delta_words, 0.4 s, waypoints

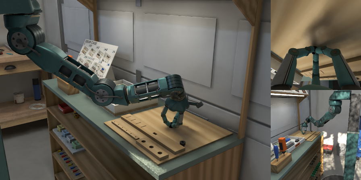R 158 520 1071, -11 96 25, -61 13 -78, 8, tips 0 -14 151, 7 4 148, -13 8 152. Base. Camera 1389, 0 32 95, 100 1 0

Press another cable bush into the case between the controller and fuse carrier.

R left 2 up 10 away 4 tipnear 11 tipright 5 close 8t500511494i492495496m516491491 B500500500
